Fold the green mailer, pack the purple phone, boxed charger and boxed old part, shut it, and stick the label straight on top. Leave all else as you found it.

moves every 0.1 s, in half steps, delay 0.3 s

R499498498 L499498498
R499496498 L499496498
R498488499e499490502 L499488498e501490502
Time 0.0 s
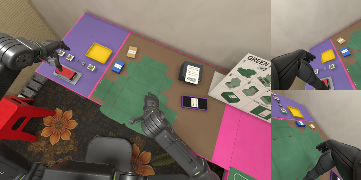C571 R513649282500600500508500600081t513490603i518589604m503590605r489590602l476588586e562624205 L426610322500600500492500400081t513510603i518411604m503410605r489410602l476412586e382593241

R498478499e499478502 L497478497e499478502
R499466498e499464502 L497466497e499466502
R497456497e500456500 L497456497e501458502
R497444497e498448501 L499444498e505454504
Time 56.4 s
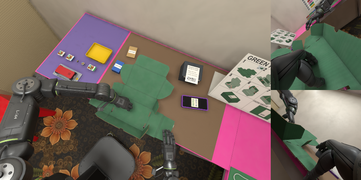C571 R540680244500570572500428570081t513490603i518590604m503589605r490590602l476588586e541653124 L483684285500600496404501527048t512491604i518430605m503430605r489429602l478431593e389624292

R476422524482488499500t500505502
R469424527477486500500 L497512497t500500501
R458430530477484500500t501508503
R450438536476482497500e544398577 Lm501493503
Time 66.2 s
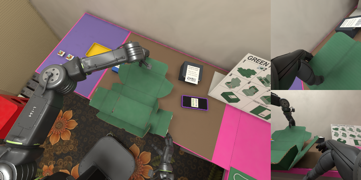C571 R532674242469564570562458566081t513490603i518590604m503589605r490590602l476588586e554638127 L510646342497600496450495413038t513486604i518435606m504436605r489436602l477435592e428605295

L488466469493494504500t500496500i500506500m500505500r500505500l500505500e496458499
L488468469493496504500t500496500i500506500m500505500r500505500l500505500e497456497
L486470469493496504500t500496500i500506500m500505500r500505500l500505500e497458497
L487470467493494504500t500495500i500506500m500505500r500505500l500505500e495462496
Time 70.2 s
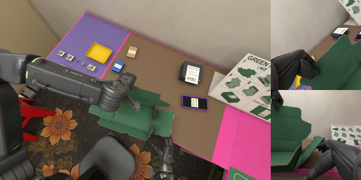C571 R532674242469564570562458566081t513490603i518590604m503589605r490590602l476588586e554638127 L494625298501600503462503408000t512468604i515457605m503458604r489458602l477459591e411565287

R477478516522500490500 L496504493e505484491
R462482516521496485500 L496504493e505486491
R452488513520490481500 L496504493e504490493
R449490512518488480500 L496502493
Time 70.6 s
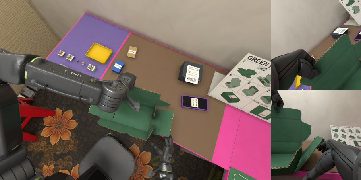C571 R532672243470561573562454563081t513490603i518590604m503589605r490590602l476588586e553640127 L494625297501600503462503408000t513468604i518457606m503458604r490459602l477459591e411564287

R449490510518488480500i500499500
R454488514516490482500
R470488525501492488500
R485486537487494494500
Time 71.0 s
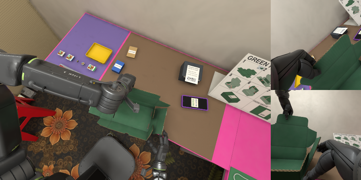C571 R525670246473555579554440559081t513490603i518590604m503589605r490590602l476588586e549646129 L493625296501600503462503408000t513468604i518457606m503458605r490459602l477459591e411561285

R497484547476494497500
R501486548470494497500
R503488540471496498500
R501490532478498498500
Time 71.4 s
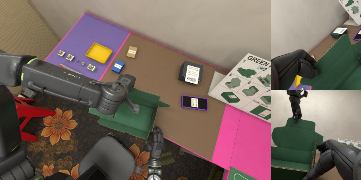C571 R519668249474553580546434559081t512489603i517589604m503589605r490590602l476588586e549650133 L493625296501600503462503408000t513468604i518457606m503458605r490459602l477459591e411561285

R501492519t501502501
R500496508494498500500t502503501
Rt502504502i501499500
R498500501500500500500t502505502i501498501
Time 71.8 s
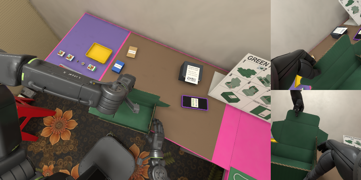C571 R519666258472567569543445571081t512487602i517589604m503589605r490590602l476588586e556643145 L493625296501600503462503408000t513468604i518457606m503458605r490459602l477459591e411561285

Rt502505502i501496501
Rt502505502i501495502
Rt502506502i501494502
Ri501493502
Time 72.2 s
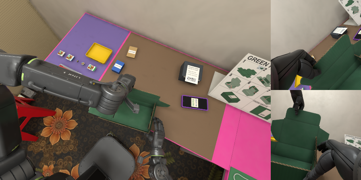C571 R520666259472569566543447573081t512487602i517589604m503589605r490590602l476588586e557641146 L493625296501600503462503408000t513468604i518457606m503458605r490459602l477459591e411561285

Rt502507502i501493502
Ri501493502
Ri501493502
Ri501493502
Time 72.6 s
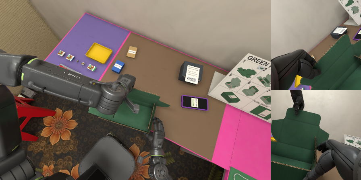C571 R520666259472569567543447573081t512488603i518587605m503589605r490590602l476588586e557641146 L493625296501600503462503408000t513468604i518457606m503458605r490459602l477459591e411561285

Rt502507503i500493502
hold
Ri500493501
R496500501499498498500i500494501 Lt500486494m501504498r499500500
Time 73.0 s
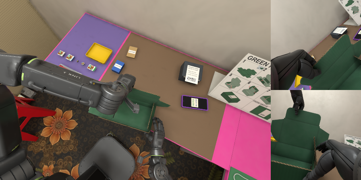C571 R520666259472569567543447573081t513488603i518585605m503589605r490590602l476588586e557642146 L493625296501600503462503408000t513468604i518457606m503458605r490459602l477459591e411561285

R493500504495494494500t502507502
R488498507493488490500
R481498509490480483500 Lm500503499r501502499
R476500512488476478500
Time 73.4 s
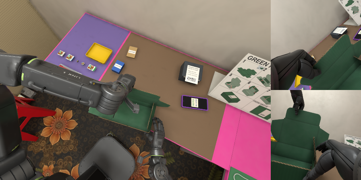C571 R520666259472569567542447573081t512489603i517584606m503589605r490590602l476588586e557641146 L493625296501600503462503408000t513468604i518457606m503458605r490459602l477459591e411561285

R473500513482476476500i502495501e525448551
R475500514477478472500i503495501e526438560
R478504510473480471500i503497501e522432567
R478506510469482470500
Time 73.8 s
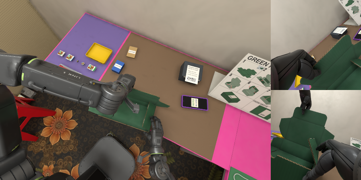C571 R518666260473574561532447579081t514490603i516583606m503589605r490590602l476588586e560637151 L493625296501600503462503408000t513468604i518458605m504458605r489459602l477459591e411561285

R480508511467488472500t499505501
R485508510466492474500t498504501
R488510507467496476500i501499500 Lt502484494i499508497m500503498r500502499
R492510506471498479500t498503501i501500500
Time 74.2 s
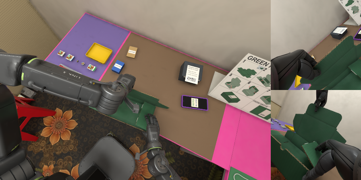C571 R513667261481588544511457590081t515491604i518581606m503589605r490590602l476588586e564626162 L493625296501600503462503408000t512469604i518458605m504458605r490458602l477459591e411561285

R493508504476500483500
R496506501483500487500t499502500
R498504501490500493500i499500500
Ri499501500
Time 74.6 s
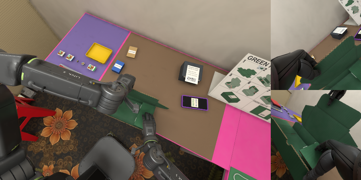C571 R512669262492596527503473596081t513492604i518580607m503589605r490590602l476588586e564617174 L493625296501600503462503408000t512469604i518458605m504458605r489458602l477459592e411561285

Rt500501500
Ri500502499
Ri500503499
Rt501501500i500506498
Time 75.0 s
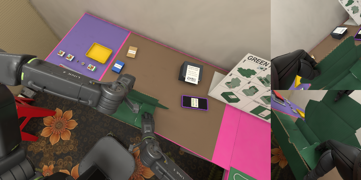C571 R511670262499598518501482598081t512492604i518581606m503590605r490590602l476588586e563614178 L493625296501600503462503408000t512469604i517459605m504458604r489458602l477459592e411561285

Ri500506499
Ri500505499
Rt500502500
Rt500502500
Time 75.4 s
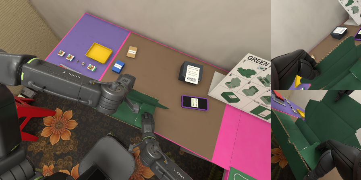C571 R511670262499598518501482598081t512492603i518584605m503590605r490590602l476588586e563615178 L493625296501600503462503408000t512469604i517459605m504458604r489458602l477459592e411561285

Lt503484494
hold
Rt500501500
hold
hold
Rm500499500
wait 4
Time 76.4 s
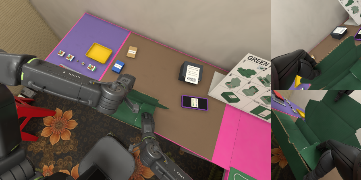C571 R511670262499598518501482598081t513492603i518589604m503590605r490590602l476588586e563615178 L493625296501600503462503408000t513469604i517459605m504458604r489458602l477459592e411561285

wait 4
Rm501499501
hold
hold
hold
Rm500498500 Lt503484494i500507497
Rt499502500
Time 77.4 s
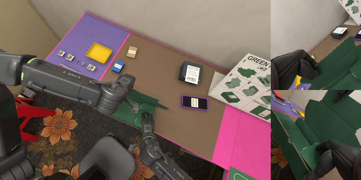C571 R511670262499598518501482598081t513492603i518589604m504590605r490590602l476588586e563615178 L493625296501600503462503408000t513469604i517459605m504458604r489458602l477459592e411561285

hold
L501502498
Rm500498501
hold
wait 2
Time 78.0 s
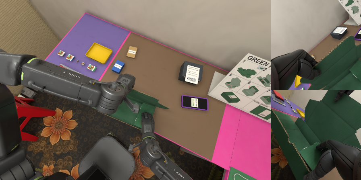C571 R511670262499598518501482598081t513493603i518589604m504590605r490590602l476588586e563615178 L493625296501600503462503408000t513469604i519459605m504458604r489458602l477459592e411561285

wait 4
R497496497494504500500
R493494496489508501500
R487490496481512501500m500497500e489474537
R483488493473512500500
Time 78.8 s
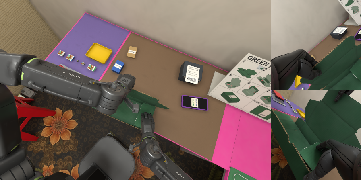C571 R511670262499598518501482598081t513493603i518589604m503590605r490590602l476588586e563615178 L493625296501600503462503408000t513469604i519459605m504458604r489458602l477459592e411561285

R484486491471508500500t500498501
R488488490473500499500t500496500
R500492494482484497500t500496500
R510496495490468497500
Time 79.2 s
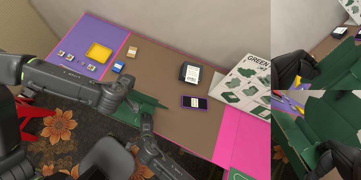C571 R509668262500600508507492599081t513494603i518589604m503590605r490590602l476588586e562611183 L493625296501600503462503408000t513469604i519459605m504458604r489458602l477459592e411561285

R518498495497460497500
R518500495499456496500
R518502497503458497500
R519504499507458496500
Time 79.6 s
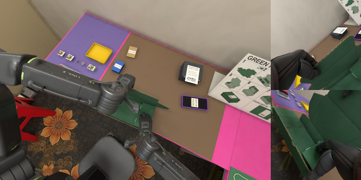C571 R509667260502600495500505600081t512489603i518589604m503589605r490590602l476588586e561606186 L493625296501600503462503408000t513469604i519459605m504458604r489458602l477459592e411561285

R519506499511458497500e508492479
R519506499513458498500m499500500
R516506501514460496500m499501500
R516508501514460496500
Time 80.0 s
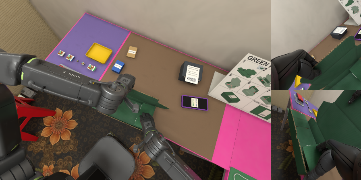C571 R512667260505600497476504597081t512489603i518589604m503588605r490590602l476588586e563604182 L493625296501600503462503408000t513469604i519459605m504458604r489458602l477459592e411561285

R518508503514460496500m500502500
R518508503515458498500t500507501i500497501m500497500r500497500l500498501
R517506507513458498500t500513501i500492501m501491500r500492500l500494503 Lt504484494i498507497m500502499
R514506510513458498500t500516501i500488501m501487500r500489500l500492504
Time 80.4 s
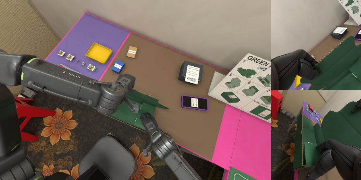C571 R515668261507599508448497586081t512489603i518589604m503588605r490590602l476588586e564603178 L493625296501600503462503408000t513469604i519459605m504458604r489458602l477459592e411561285

R513506512511458497500t500513500i500487500m500487500r500489500
R513508512511458497500t500505500i500488500m500487500r500489500l500494503
R515508513511460497500t500504500i500498500m500498500r500494500l500494502
R513508512511460499500t501515499i499492501m500496500r500495500l500492502
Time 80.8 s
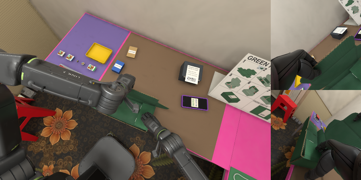C571 R518669262505598517430491571074t512498604i518585605m503585605r490584602l476584588e564604177 L493625296501600503462503408000t513469604i518459605m504458604r489458602l477459592e411561285

R512508510509466498500t502526496i499487500m500494500
R508508509507474498500t502532492i499481499m500491499
R505514506503484497500t499490501i500494500m500497500
R499520504502492494500
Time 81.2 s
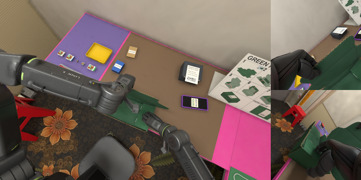C571 R520670265500597526412487547053t513510604i518577605m504575605r490573602l477574592e564612177 L493625296501600503462503408000t513469604i518458605m504458604r489458602l477459592e411561285

R495526503500498494500t498475503
R493528502498500491500t500489500e494496519
R491528502496502491500t500497500e494494519
R491526502495502490500i500497500 Lt503484494i499506498
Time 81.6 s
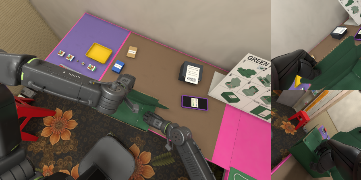C571 R521672267497596529407486535032t513524603i518570605m503569605r490571602l476571592e563616179 L493625296501600503462503408000t513469604i518458605m504458604r489458602l477459592e411561285

R494526500496502491500
R498524499498502493500
hold
R501508498499500498500i501497500
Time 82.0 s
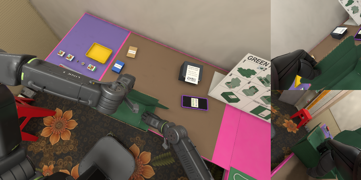C571 R520677268502596527407492536050t512508604i517571605m503570605r490571602l476571592e562616181 L493625296501600503462503408000t513469604i518458605m504458604r489458602l477459592e411561285

hold
hold
hold
Rt500503500i500498500m500497500r500497500l500498500
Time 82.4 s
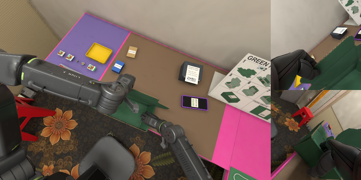C571 R520680268505596526407494537049t512508605i517570605m503570605r490571602l476571592e561616183 L493625296501600503462503408000t513469604i517458605m504458604r489458602l477459592e411561285

R501500496t500505500i500499500m500495500r500495500l500496500
hold
R503500497t500504500m500501500r500495500l500496500
Rt500504500m500501500r500495500l500496500
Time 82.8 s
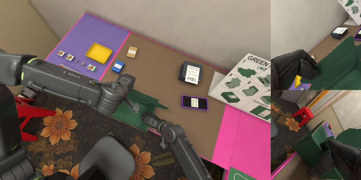C571 R520680268505596526407495536047t512510605i518570605m503569605r490569602l476570592e561616183 L493625296501600503462503408000t513469604i517458605m504458604r489458602l477459592e411561285

R503498497t500504500r500495500
Rt500504500r500500499l501496500
R503498497t500504500r500500499l501496500
Rt500504500l500496500
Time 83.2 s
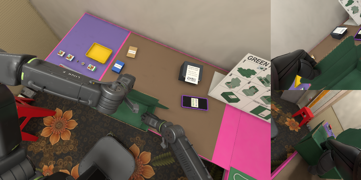C571 R520680267505596526407495536042t513515605i518570605m503569605r490565603l476565592e561616183 L493625296501600503462503408000t513469604i517458605m504458604r489458602l477459592e411561285

R503500497t500504500i500499500l500496500 Lr501503499l501501500
Rt500504500i500499500r499500500l500495500
R503500497t500504500r499500500l500498500
Rt500504500r500500501l500501500
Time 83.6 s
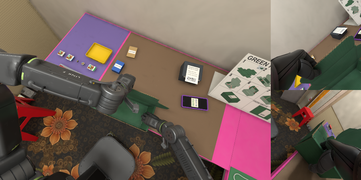C571 R520680267505596526407495536038t513519605i518571605m503569605r490566602l477560592e561616182 L493625296501600503462503408000t513469604i517458605m504458604r489458602l477459592e411561285

R503500497t500504500r501500500
R503500497t500504500
R503500497t500504500i500499500
Rt500504500
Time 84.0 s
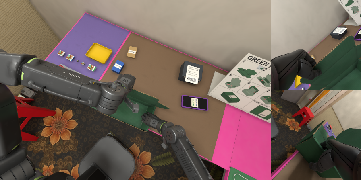C571 R521680267505596526407495536034t513523605i518571605m503569605r489566602l477560592e561616182 L493625296501600503462503408000t513469604i517458605m504458604r490458602l478459592e411561285

R502498499t500504500
R503498497t500504500
R503496497t500504500
R503496497t500505500
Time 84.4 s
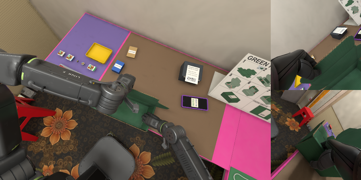C571 R521680267505596526407495536029t513529605i518571605m503570605r490567602l477561592e561616182 L493625296501600503462503408000t513469604i517458605m504458604r490458602l478459592e411561285

Rt500501499l500504500
R502496499t501511496i499493500m500496500r500498500
R502496499t502521490i499486499m500493499r500497500
R503496497t503527485i499482498m500490498r500495499l500500499
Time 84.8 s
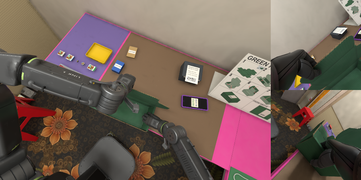C571 R522680267505596526407495536026t513531605i518571605m503570605r490567602l477562592e562616181 L493625296501600503462503408000t513469604i517458605m504458604r490458602l478459592e411561285

Rt503525486r500495499
R501496498i500484497m500491498r500494499l500499500
hold
hold
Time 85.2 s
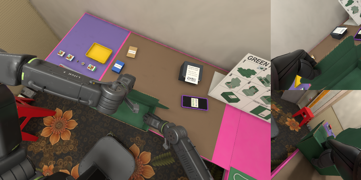C571 R522680267505596526407495536019t513536603i517568605m503567605r490566602l477565592e562616181 L493625296501600503462503408000t513469604i517458605m504458604r490458602l478459592e411561285

R499496498t503524487
hold
hold
Lt502485494i500505498l499501499
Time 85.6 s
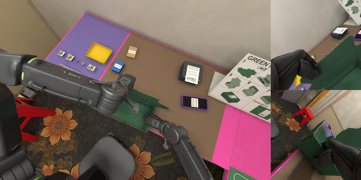C571 R523680267505596526407495536018t513536603i518567605m503567605r490565602l477564592e562616181 L493625296501600503462503408000t513469604i517458605m504458604r490458602l478459592e411561285

R499496498
R501496498
R502496499
hold
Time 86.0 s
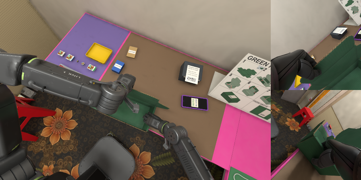C571 R523680266505596526407495536017t513536603i518566605m503565605r490564602l477564592e562616181 L493625296501600503462503408000t513469604i517458605m504458604r490458602l477459591e411561285

hold
Rt502523488i500485497m500492498r500495499l500499500
Ll501500500
hold
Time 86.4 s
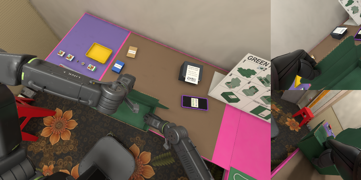C571 R523679266505596526407495536015t513538603i518565605m503565605r490564602l477564592e562616181 L493625296501600503462503408000t513469604i518459605m504458604r490459602l477459591e411561285

hold
hold
hold
R496504499
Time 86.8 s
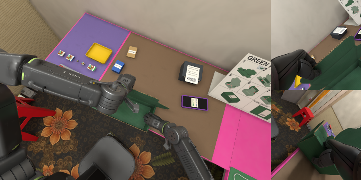C571 R523679266505596526407495536012t513538603i518563605m503563605r490562602l477563592e562616181 L493625296501600503462503408000t513469604i518459605m504458604r490459602l478459591e411561285

R496510499t501518491i499490498r500496500l500499500
R498514499t500516493i499492499m501496499
R498516499t500514494i499493499m501497499r500497500
R501520498t500512495i500494500m500498500
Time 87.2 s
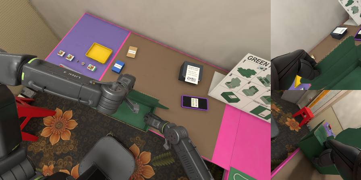C571 R523680266505596526407495536011t514539603i518562605m503562604r490562601l477563592e562616181 L493625296501600503462503408000t513469604i518459605m504458604r490459602l478459591e411561285

R500524500t500511495i500495499
R500526500t501510496
R500524500i500494499
R501522498t502509497i500495500
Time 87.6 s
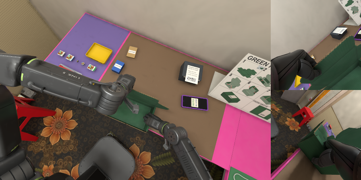C571 R523681266505596527407495536012t512538603i517563605m503563604r489562602l477563592e562617181 L493625296501600503462503408000t513469604i518459605m504458604r490459602l478459591e411561285

R501520498
Rm500498500
Rt503512495r500498500
hold
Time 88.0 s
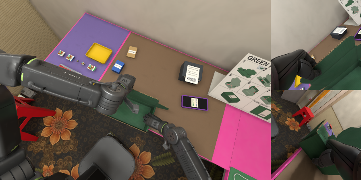C571 R523683266505596527407494536013t511538603i517563605m503563604r489562602l477562592e561619181 L493625296501600503462503408000t513469604i518459605m504458604r490459602l478459591e411561285

hold
R501520498
R502522499
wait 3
R501524498r500498500
